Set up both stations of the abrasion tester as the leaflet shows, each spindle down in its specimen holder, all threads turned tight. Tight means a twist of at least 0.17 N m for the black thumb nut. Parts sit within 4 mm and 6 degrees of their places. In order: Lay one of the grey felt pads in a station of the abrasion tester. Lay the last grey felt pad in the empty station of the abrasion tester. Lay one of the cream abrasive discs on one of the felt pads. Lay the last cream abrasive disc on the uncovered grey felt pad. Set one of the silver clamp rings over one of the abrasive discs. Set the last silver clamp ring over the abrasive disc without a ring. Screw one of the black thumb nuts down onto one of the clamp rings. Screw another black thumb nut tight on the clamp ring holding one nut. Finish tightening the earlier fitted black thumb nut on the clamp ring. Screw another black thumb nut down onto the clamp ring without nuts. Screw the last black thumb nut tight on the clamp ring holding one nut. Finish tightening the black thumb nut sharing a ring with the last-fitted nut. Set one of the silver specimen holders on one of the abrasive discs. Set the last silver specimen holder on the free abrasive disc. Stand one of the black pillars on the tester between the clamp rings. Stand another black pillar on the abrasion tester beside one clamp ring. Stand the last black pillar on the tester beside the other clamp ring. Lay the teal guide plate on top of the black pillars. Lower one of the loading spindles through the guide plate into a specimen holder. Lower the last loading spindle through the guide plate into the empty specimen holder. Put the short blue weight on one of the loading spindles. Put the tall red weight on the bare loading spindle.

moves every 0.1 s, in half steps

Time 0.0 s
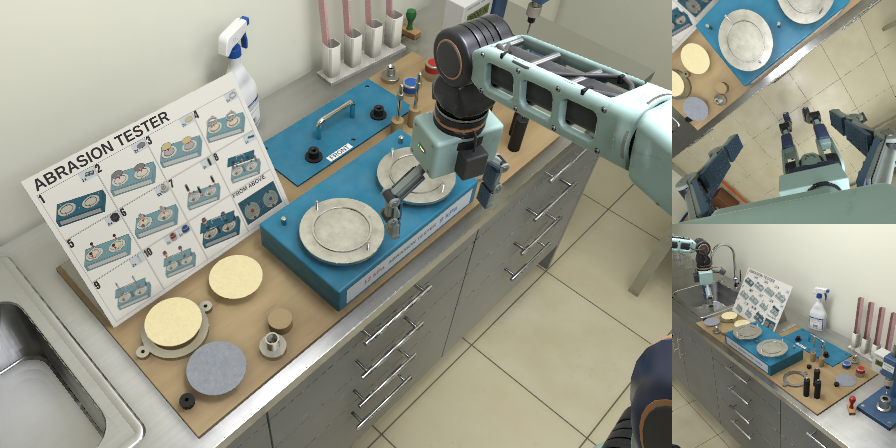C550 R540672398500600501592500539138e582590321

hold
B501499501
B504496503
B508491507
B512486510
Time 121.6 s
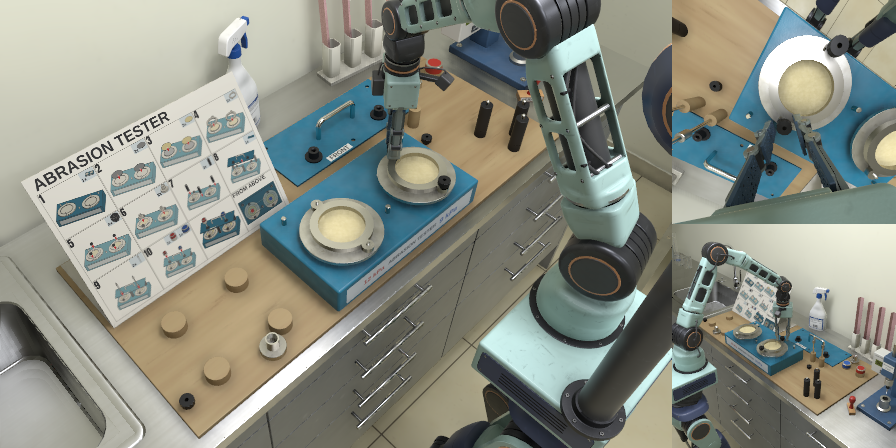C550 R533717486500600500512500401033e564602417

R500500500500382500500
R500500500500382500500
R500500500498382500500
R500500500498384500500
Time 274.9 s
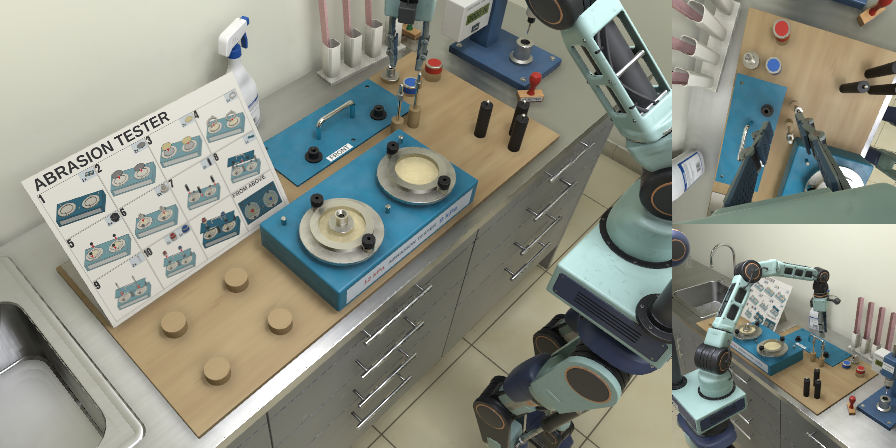C550 R542701538504599513597500476042e583616455

R494512602510478500500
R494516604510480500500
R494526600510480500500
R494536598508482500500
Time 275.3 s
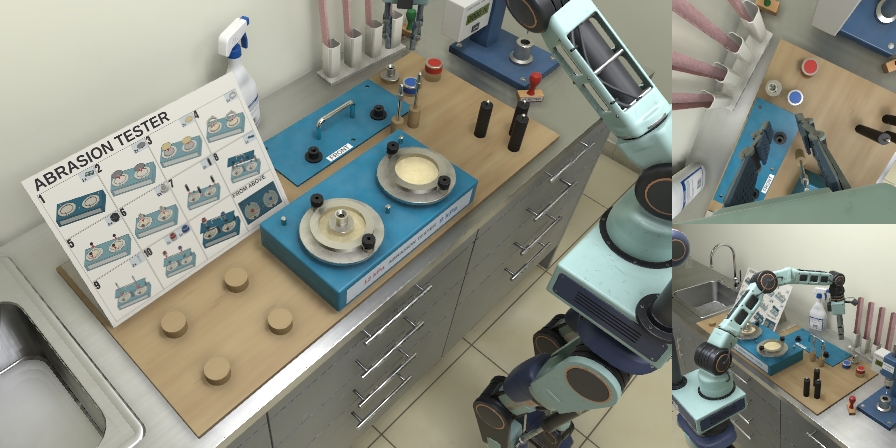C550 R541705561502598520600500491042e581627470

R492552588508484502500
R493566576508484502500
R496574554508486502500
R497576534506490502500
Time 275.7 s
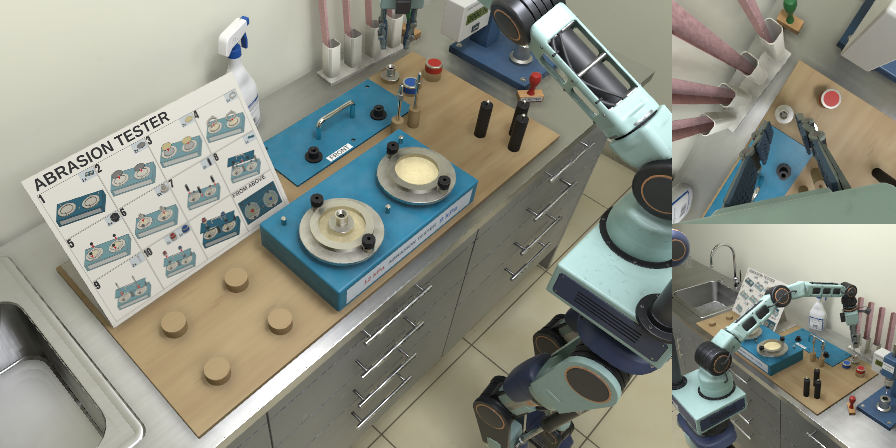C550 R540719577499597524600500503042e582642483

R497560514504494500500
R498538504e488514496
R496518500502498500500
hold
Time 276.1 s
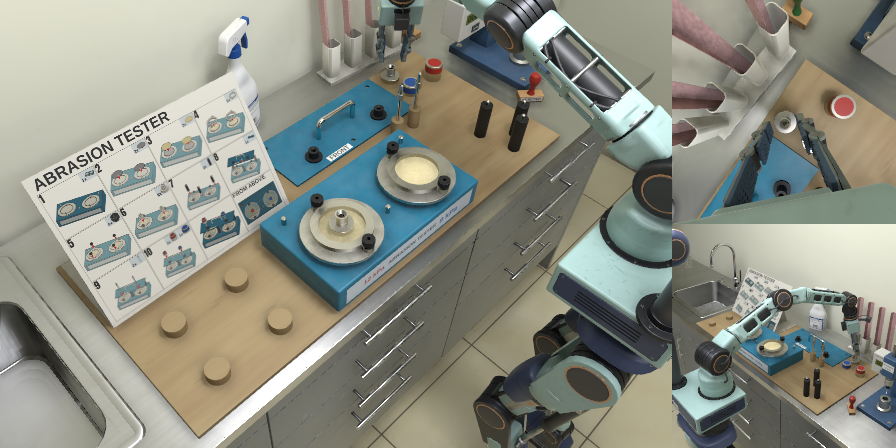C550 R540728579499597525600500506042e580646484

hold
hold
hold
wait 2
R500520502
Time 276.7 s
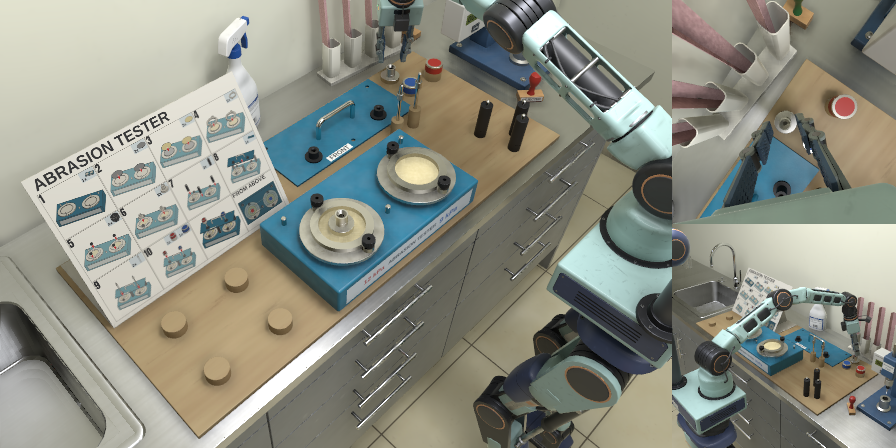C550 R540728579499597526600500506042e580646484

R500540502
R500548502
R500538502
R500528500
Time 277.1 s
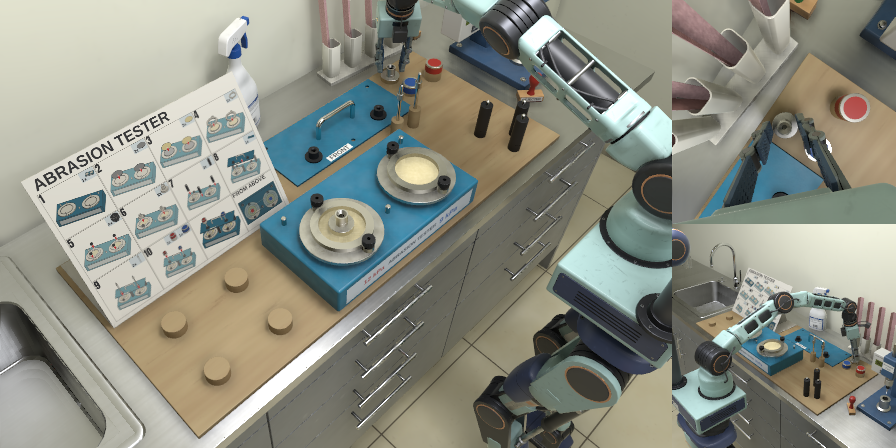C550 R540737579499597526600500506042e579650485

R500520500
R500510500
hold
hold
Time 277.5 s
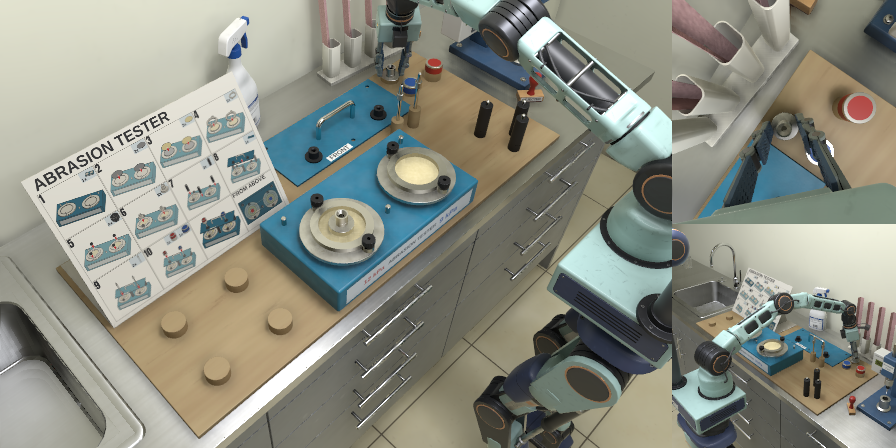C550 R540738579498597526600500506042e579650485

R500506500500500500490
R500506500500500500490
R500506500500500500490
R500506500500500500467
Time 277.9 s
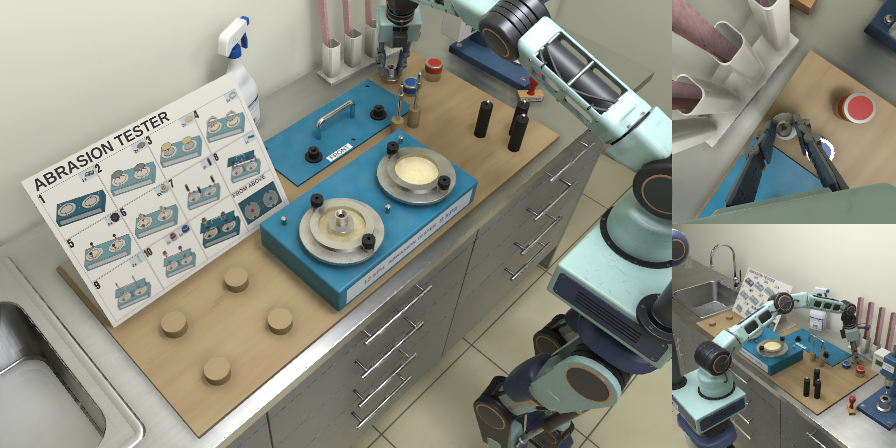C550 R540738579498596526600500506029e579650485

hold
hold
hold
hold
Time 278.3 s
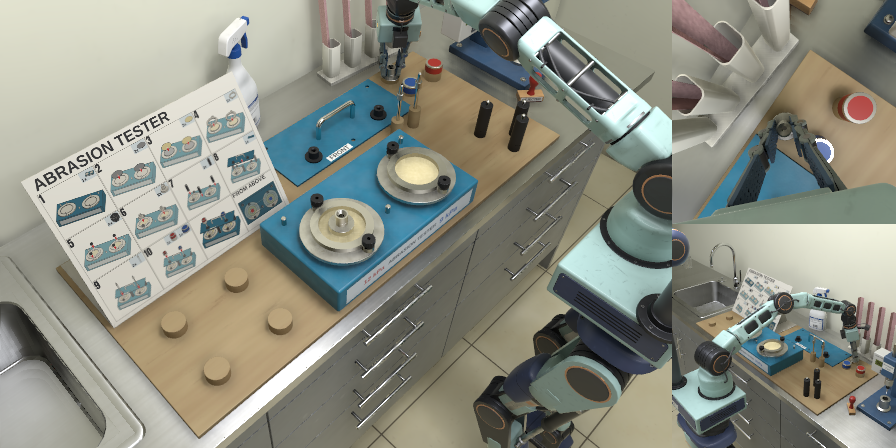C550 R540739579498596526600500506023e579650485

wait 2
R500482498
R498458494498502500500
R493426480500504500500
R486414461500506500500
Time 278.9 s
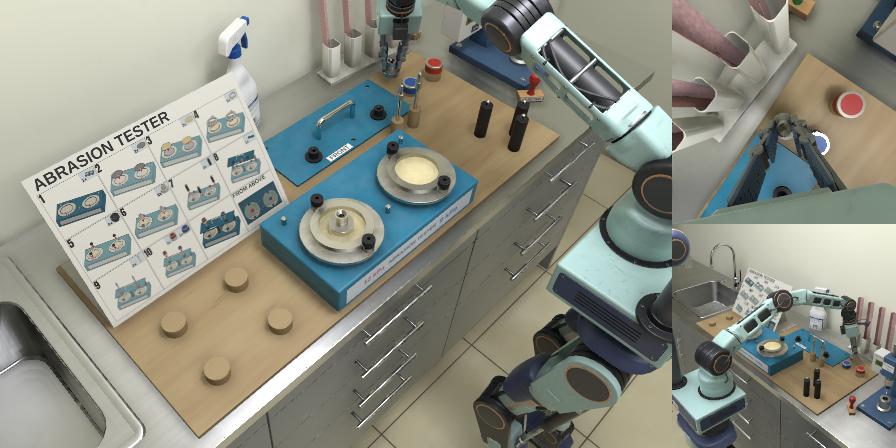C550 R539731578498597526600500505023e579645483

R477420437500506500500
R471438421500506498500
R470454411500508498500
R468466407500508500500
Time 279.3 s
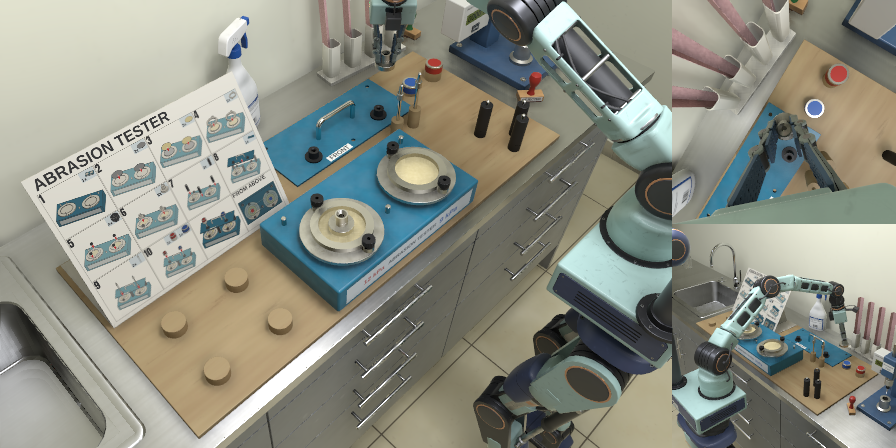C550 R533717561499596526600501500023e576631469

R470474405500510500500
R472478401498510498500e487468425
R476480399498510498500e491468424
R484480399500510500500e501464424
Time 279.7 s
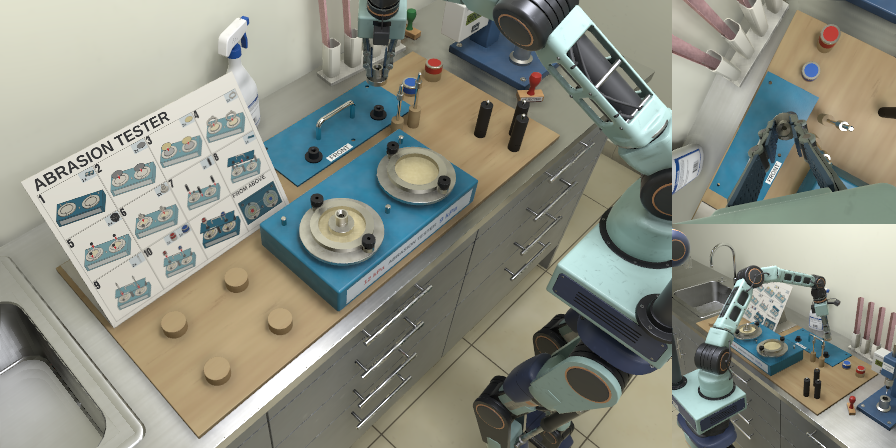C550 R527712540501597526600500493023e574622452

R496480398500510500500
R504478396498510498500
R510478396498510498500
R518480399498510498500
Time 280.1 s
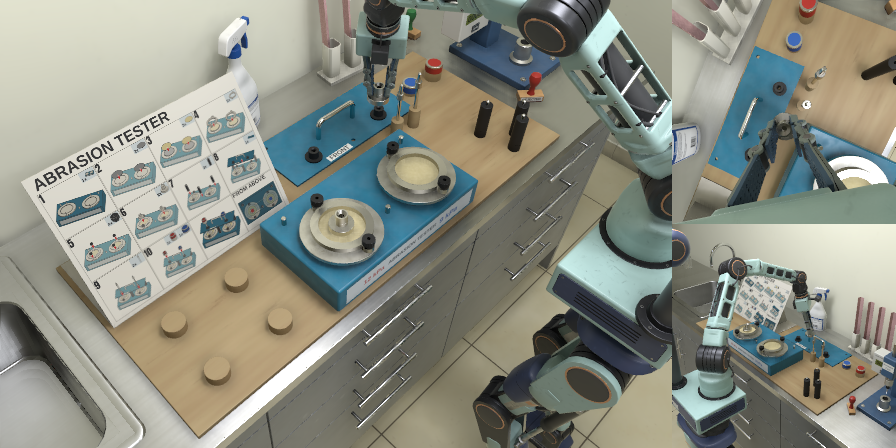C550 R527708518503596526599501485023e579613435

R524480401500510500500
R528480403500510500500
R536480403498508498500
R540482404498508498500
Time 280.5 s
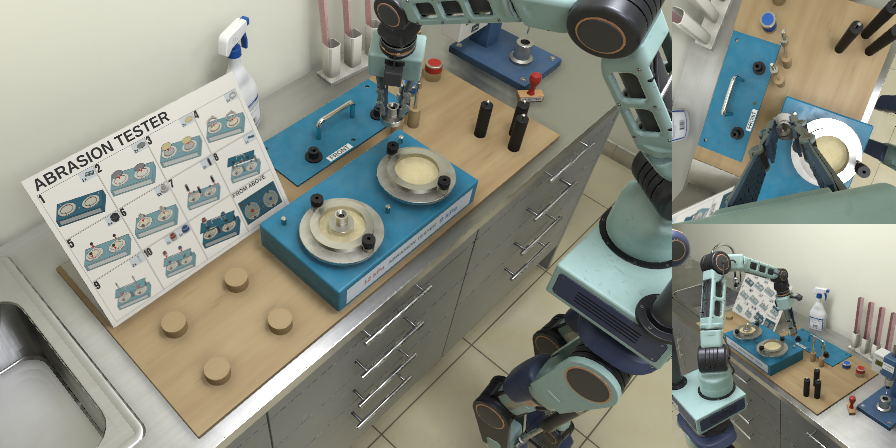C550 R534704496505596526598501479023e590604422

R542488404498508498500
R542502408500508498500e554474460
R533526423500506498500e533486467
R524546443500504498500e509498476
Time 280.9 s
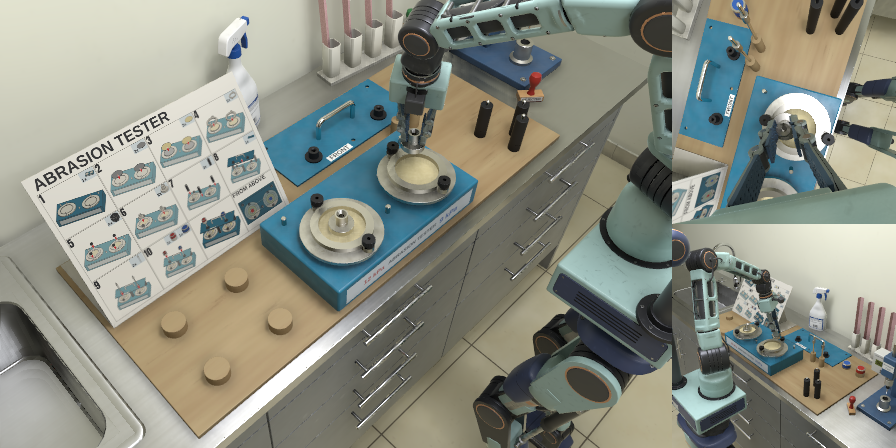C550 R542705477506596526596501473023e601598413

R513548471498504498500e493506486
R506536488498502500500e486508493
R502518498
hold
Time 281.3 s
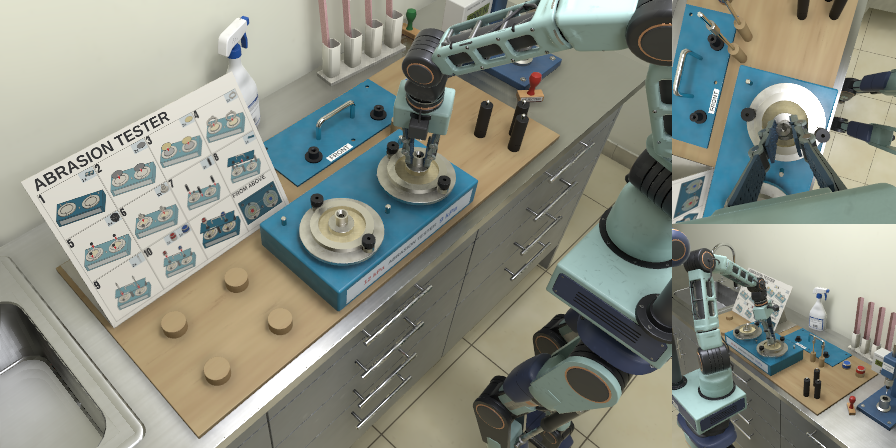C550 R544713473507597525596500472023e599599411

hold
hold
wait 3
R498506500
R498510500
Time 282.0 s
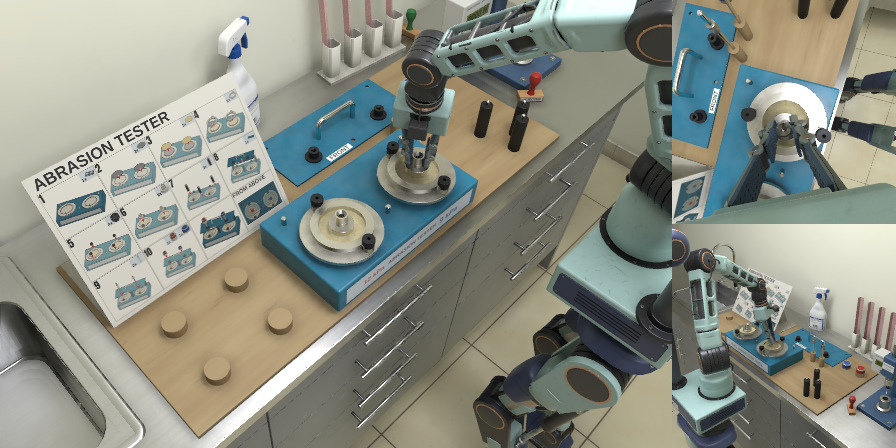C550 R544714473507597525596500472023e599599411

R500510500
R500506500
hold
R500500500
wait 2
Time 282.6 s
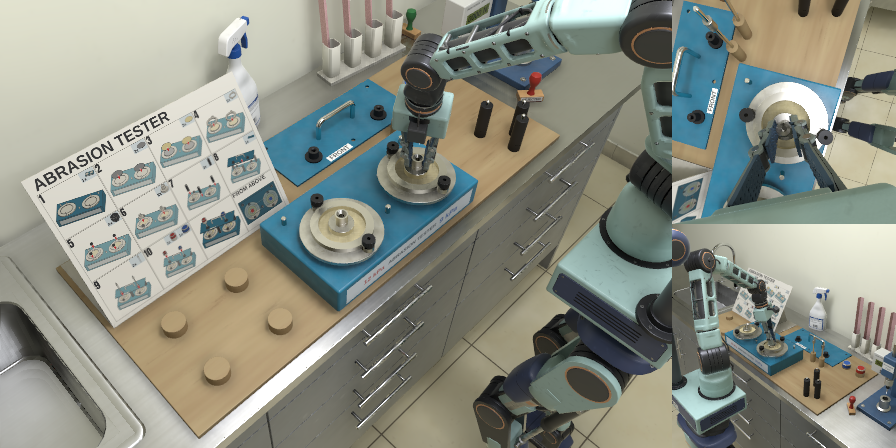C550 R544715473507597525596500472023e598600411

R500500500500500500519
hold
hold
hold
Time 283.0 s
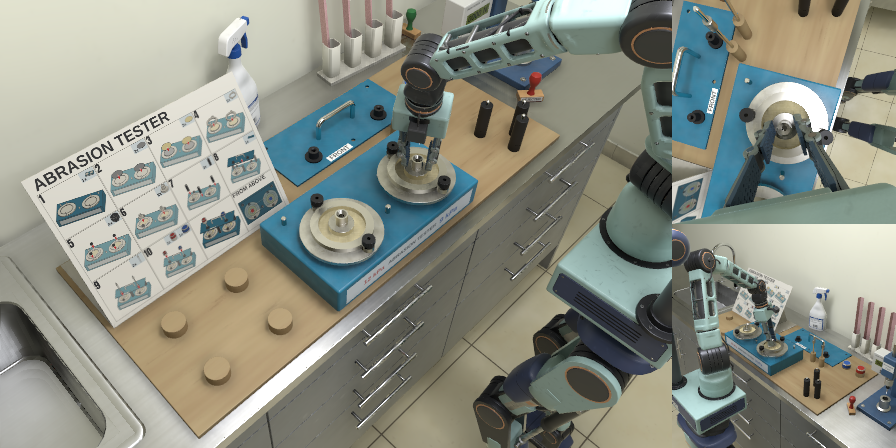C550 R544715473507597525596500472040e598600411

hold
hold
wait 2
R504478500
R510456506498500500500
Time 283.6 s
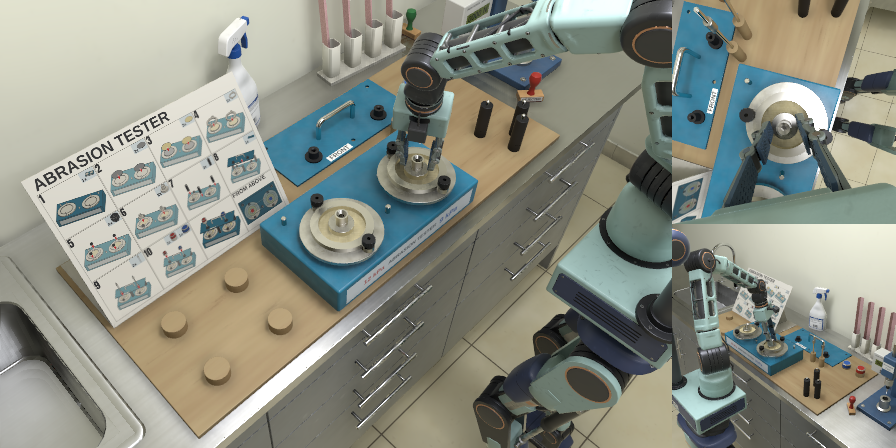C550 R544714473507597525596500472042e599599411

R533444521496500502500
R556448540494500502500
R574468553490500502500
R584488558490500502500
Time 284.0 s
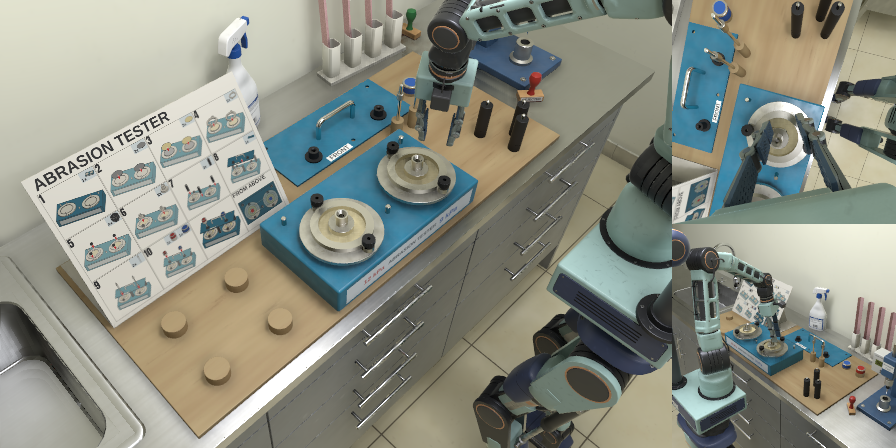C550 R555703480505598520596501472042e612593419

R586502560490500502500
R584506558490500504500
R584508558490502504500
R586508558490502502500
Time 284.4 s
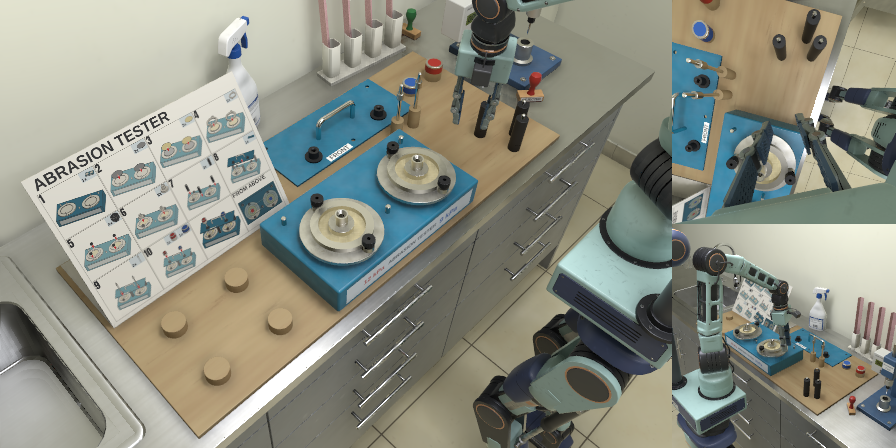C550 R574704493503599512596501472042e621591427

R586508560490500502500
R584510558490500502500
R586510558490500502500
R582510557492500502500e463512530
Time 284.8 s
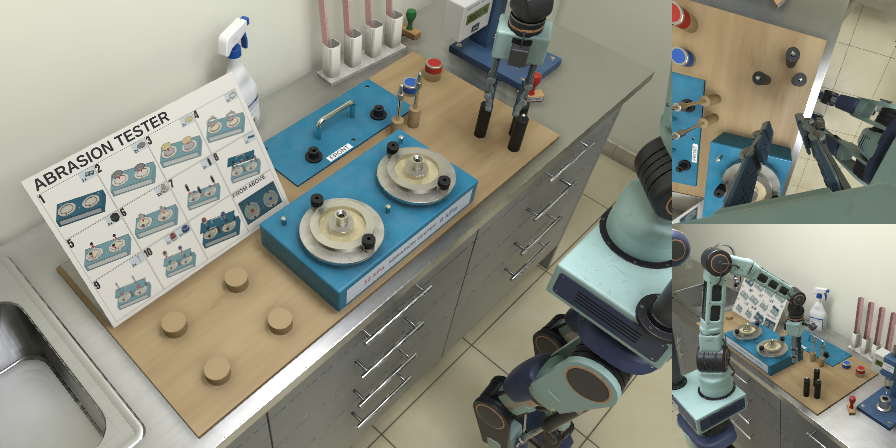C550 R592706506501600504596501472042e619592433

R576514555494500502500
R566520547496500500500
R543526528
R517526513500500500500
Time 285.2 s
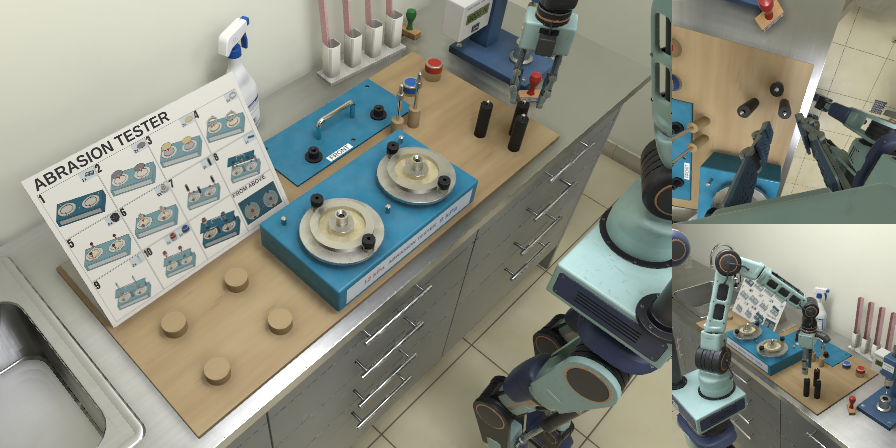C550 R606710516500600500596500471042e612595441

R502518502
hold
R500500500
hold
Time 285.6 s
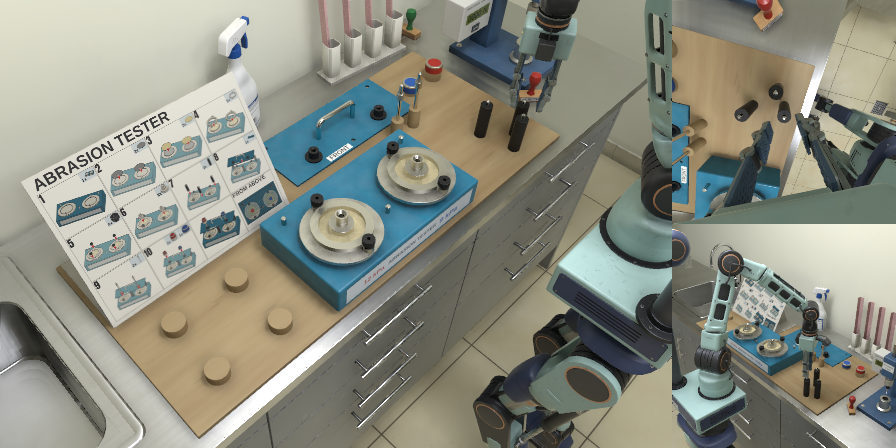C550 R607713516499600500596501471042e610595442

hold
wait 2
R500518500
R500536500
R500550502498498500500
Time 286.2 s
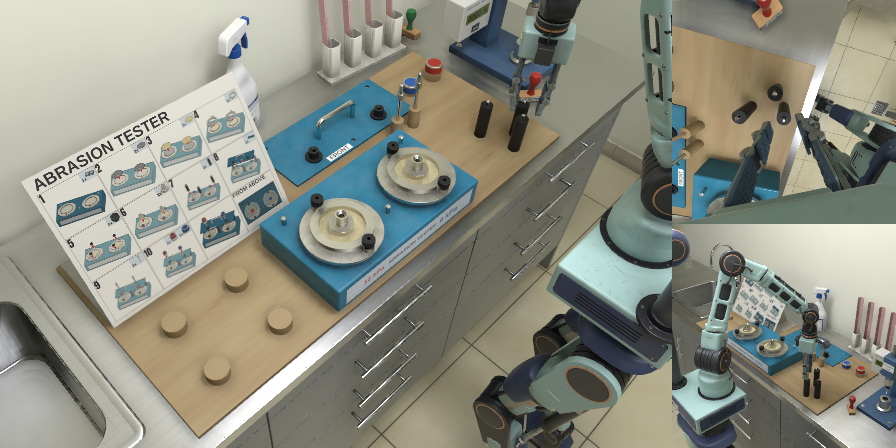C550 R607716516500600500596501471042e608597444

R502554502
R502546502500500500500
R500532500
R500522498
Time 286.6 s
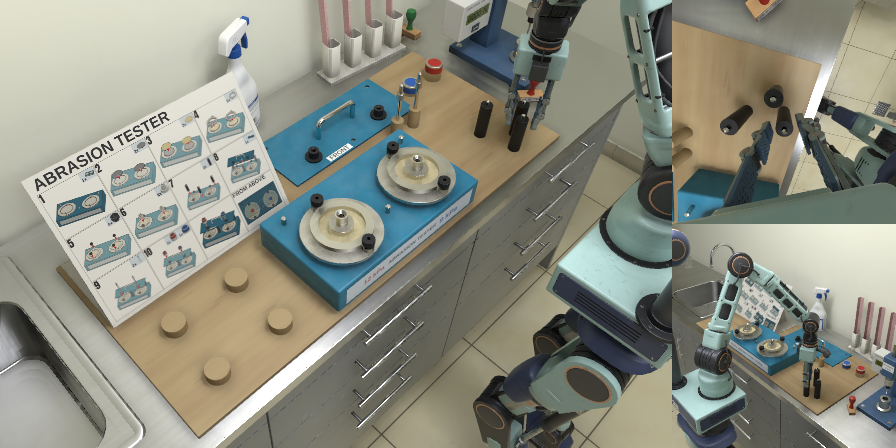C550 R607726516500600499596500472042e603600449

R500514500
R500508500
hold
hold
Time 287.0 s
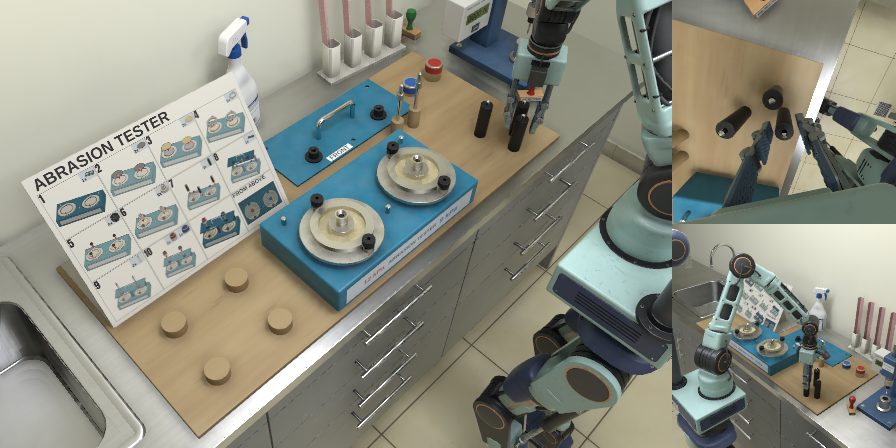C550 R607728516500600500596500472042e603601451

hold
R500500500500500500460
R500500500500500500460
R500500500500500500460
R500500500500500500466
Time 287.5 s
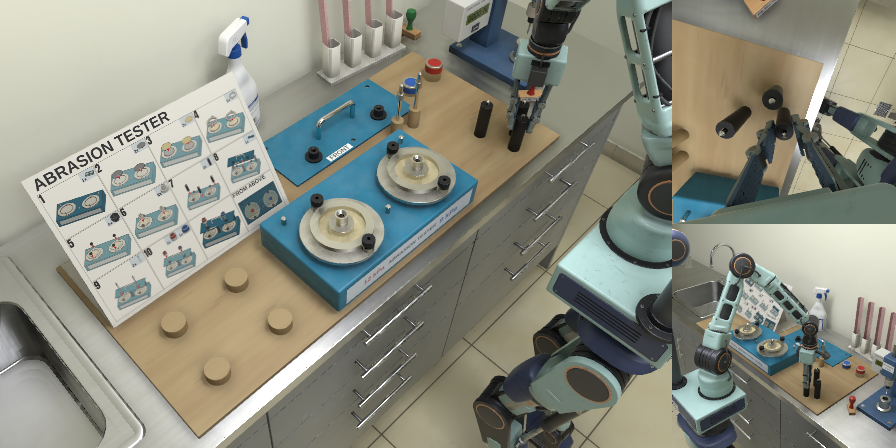C550 R607728516500600500596500472027e603601451

hold
hold
hold
hold
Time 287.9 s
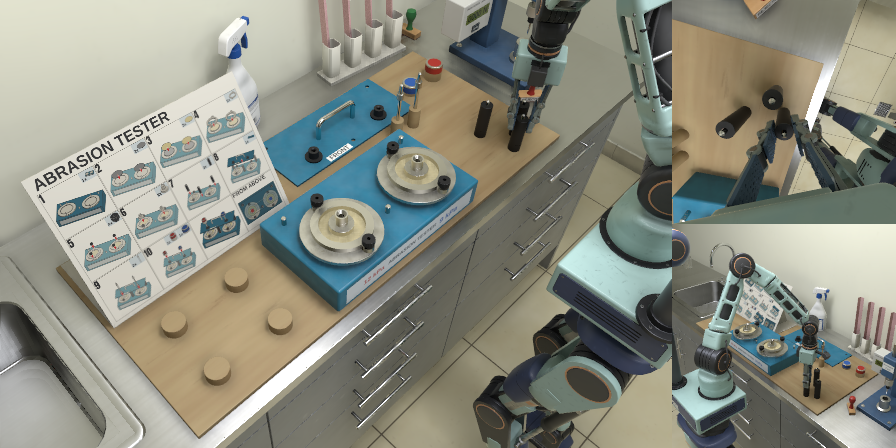C550 R607728516500600500596500472027e603601451

R498476500
R496448498
R485422487e532472447
R471408475
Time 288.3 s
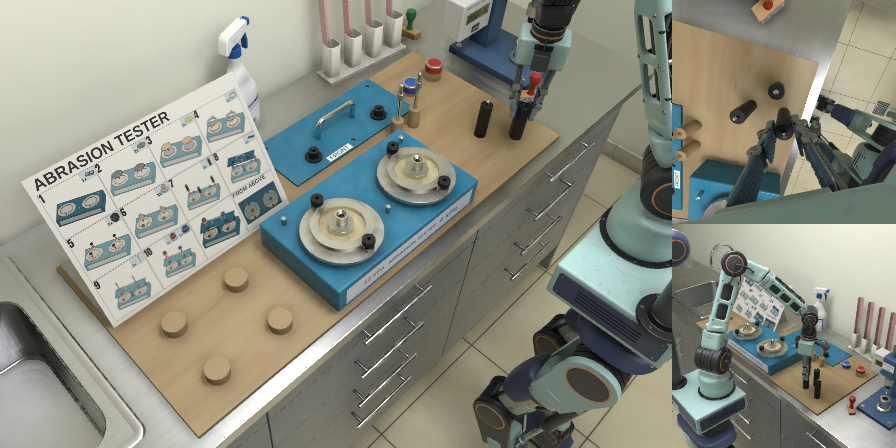C550 R605716515499600500596501472027e607597444

R452412460
R440428449
R428444443
R422456439500500500500
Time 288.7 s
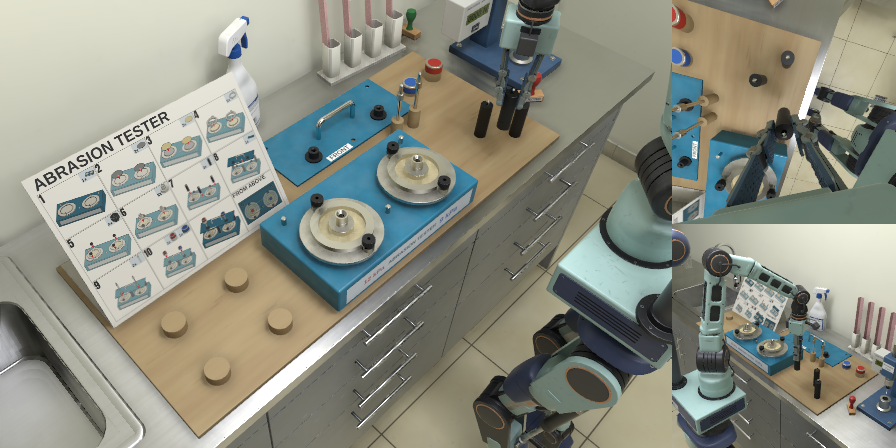C550 R591701503500600500596500472027e620591432

R419464433
R419472431
R419478433
R417482430
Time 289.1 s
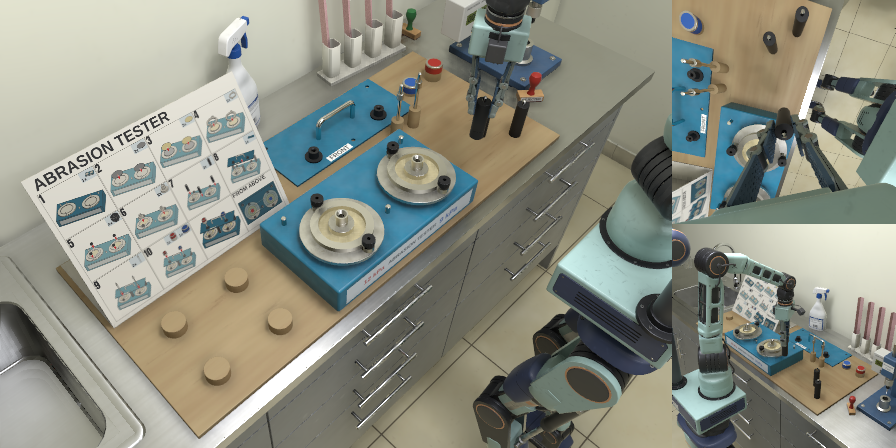C550 R573695489500600501596500472027e627590429

R417482430
R419482431
R417480430
R417482432e459508472
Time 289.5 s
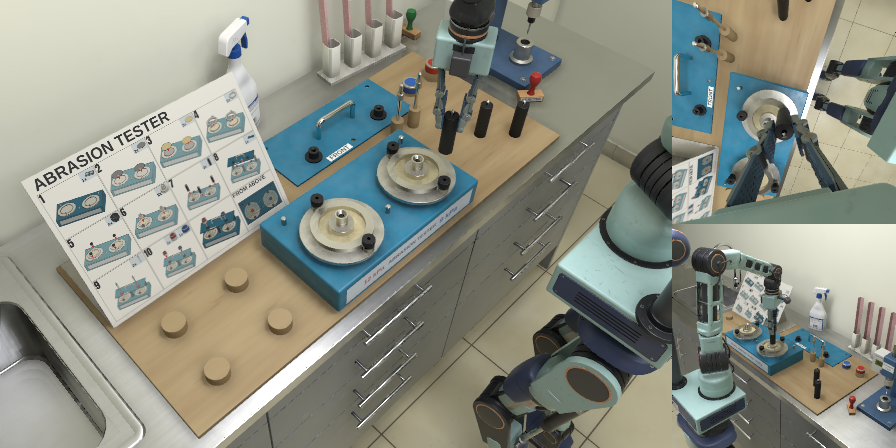C550 R555691473500600500596500472027e623590426

R417484430
R417490430500500500500
R419504433
R421522435
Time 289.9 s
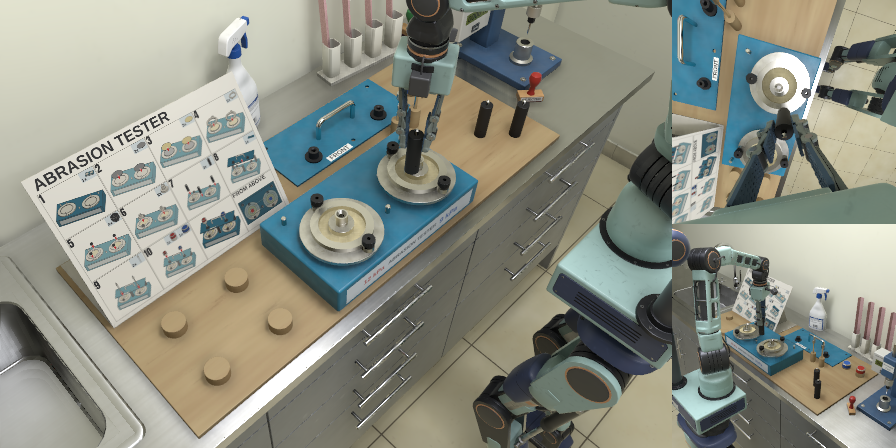C550 R537691458501600500596500472027e612593419

R436546449
R457564466
R481558483
R494540496
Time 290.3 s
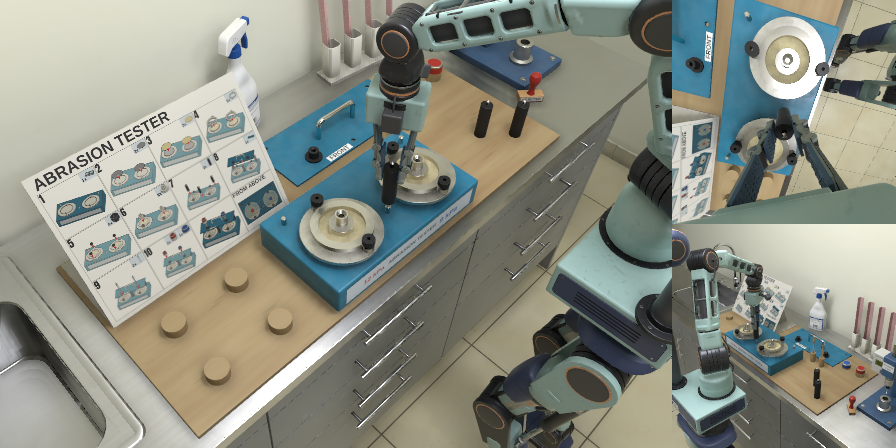C550 R529703451500600500596500472027e601598414

R502518500
hold
hold
hold
R500500502
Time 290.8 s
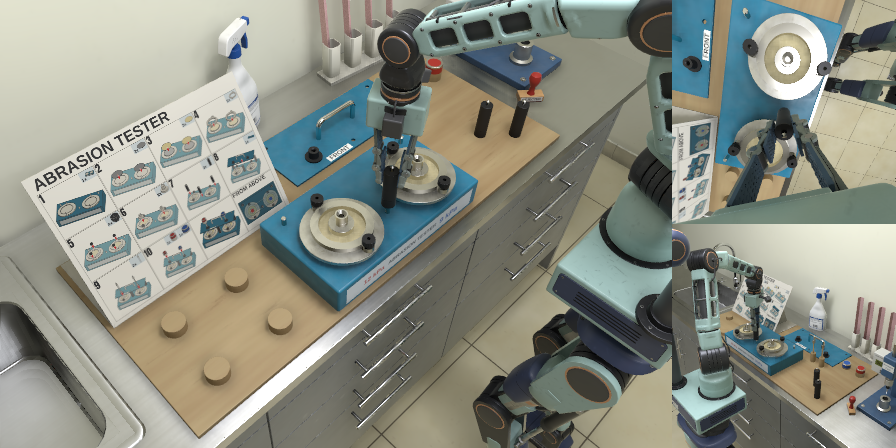C550 R529704451500600500596500472027e600599414

hold
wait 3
R498500500
R498506500
R500512500
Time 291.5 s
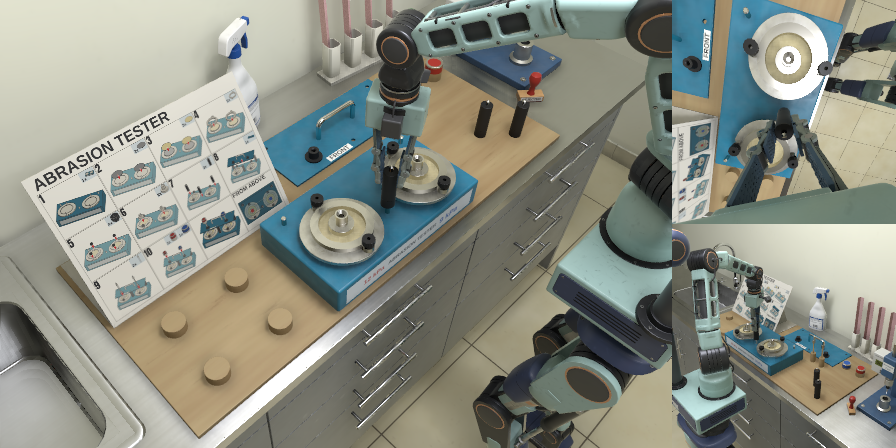C550 R528705452500600500596500472027e599599414

R502514500
R500512500
R500506500
hold
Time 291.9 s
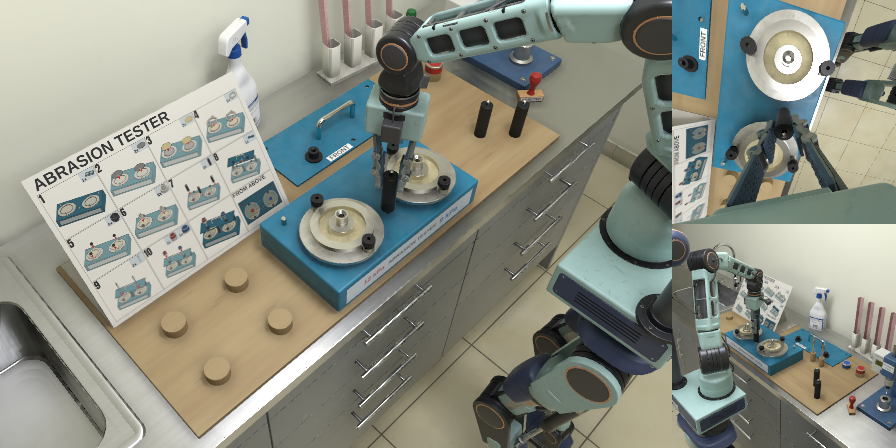C550 R529707452500600500596500472027e598599414

R500500500
hold
hold
R500504500
R500510500
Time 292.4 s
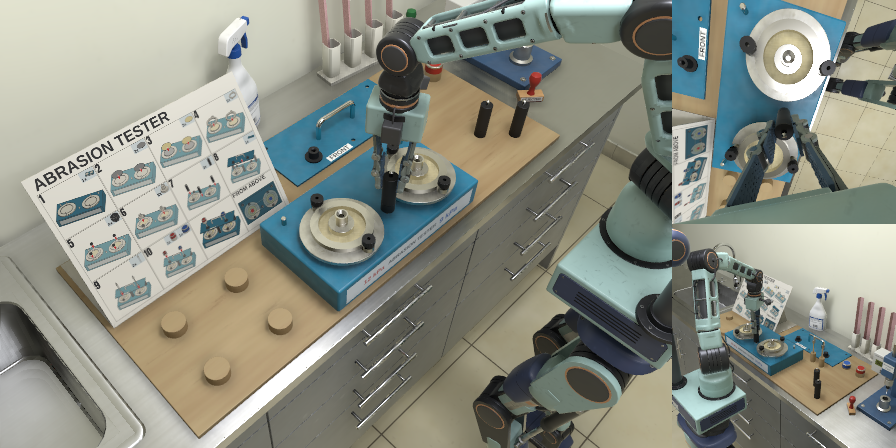C550 R529708452500600500596500472027e598600414

R500512500e490506492
R498512500
hold
hold
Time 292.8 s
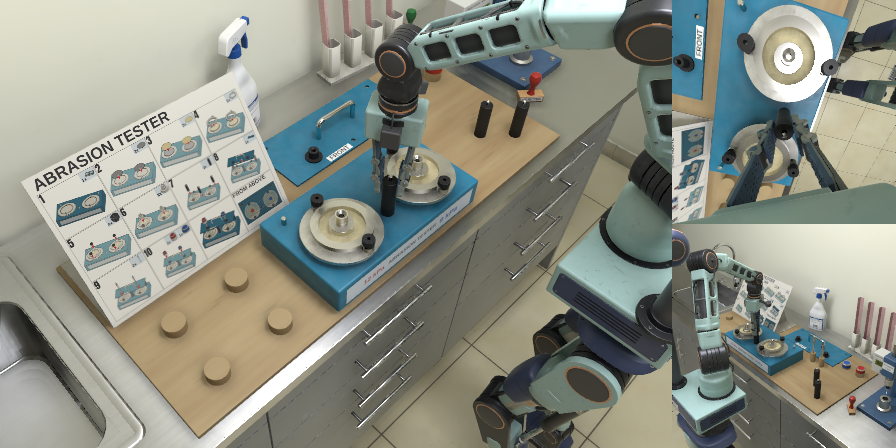C550 R529710452500600500596500472027e596601413

R500498500
hold
R500500500500500500517
hold
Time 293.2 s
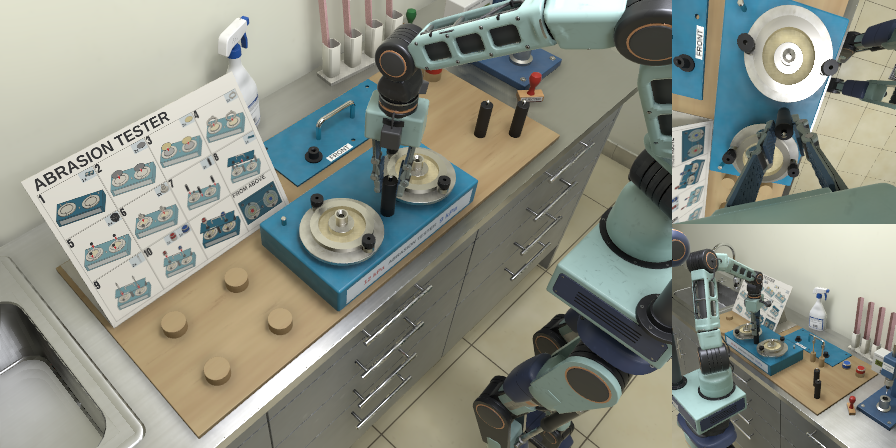C550 R529710452500600500596500472031e596601413

hold
hold
hold
hold
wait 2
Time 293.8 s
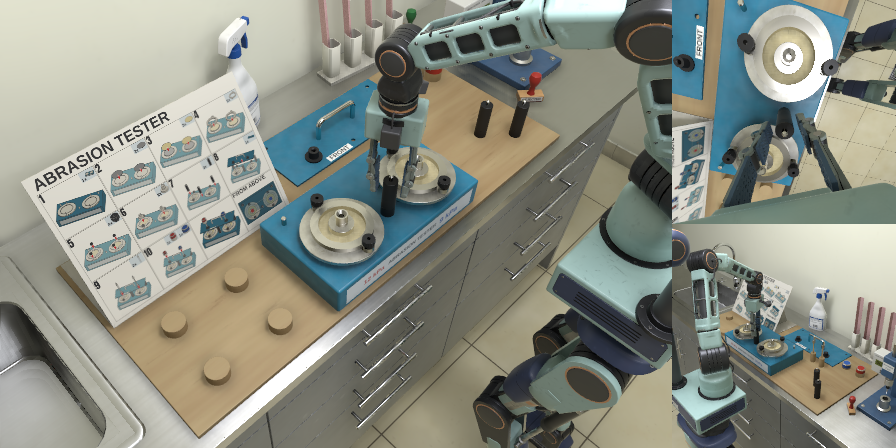C550 R529710452500600500596500472044e596601413

R500476500
R504452502
R521438519
R540444540
